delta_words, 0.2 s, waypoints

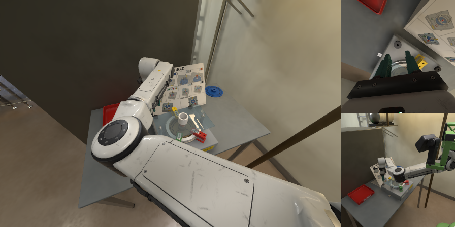R -85 449 451, 0 100 1, 45 -1 89, 40. Base. Camera 1443, 0 75 66, 100 0 0

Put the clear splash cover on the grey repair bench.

R right 30 up 34 near 15 tipnear 1 cw 8 open 25 B500500500
